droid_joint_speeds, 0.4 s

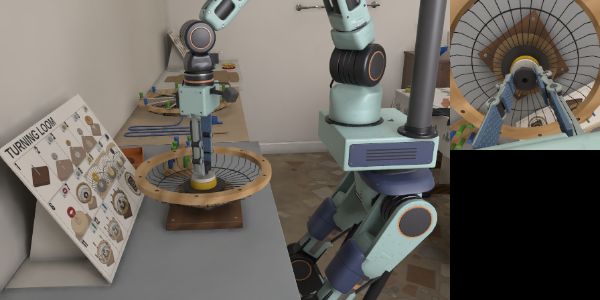R joints -41 23 -20 114 10 45 35, 428 177 127, 1 0 -100, 34 94 0, 38. Torso joints 334. Base. Camera 384 1102 487, -1 -94 -34, -100 2 -3

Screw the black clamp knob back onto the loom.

[-0.34, 0.06, -0.42, 0.01, 0.27, 0.03, 1.85, 0.81, 0.000, 0.000, 0.000, 0.000]
